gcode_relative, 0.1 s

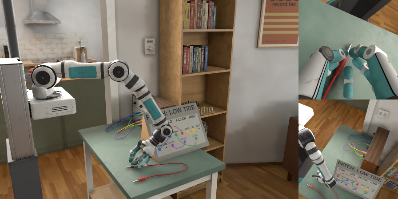R 428 -198 37, -68 23 -70, 51 83 -22, 21, tips 0 -14 147, 15 -5 146, 9 13 147, -15 21 147, -25 -8 147. Base. Camera -113 -1311 735, 48 83 -27, 86 -50 -1

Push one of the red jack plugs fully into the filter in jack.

G91 G1 X-0.1 Y0.2 Z-3.6 A0.0 B0.0 C0.0 S21.7
